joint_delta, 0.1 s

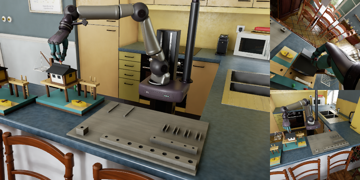R joints 37 26 -16 67 38 66 -58, 512 -357 243, 0 0 -100, 100 -2 0, 4, tips 15 37 124, 23 52 124, 6 60 125, -10 43 56, -22 41 51. Torso joints 644. Base. Camera 1315 393 496, -85 -38 -36, -41 91 3

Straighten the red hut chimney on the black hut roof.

R499501500500500499500499t500499500i500501500m500501500r500500500l501499501 B500500500
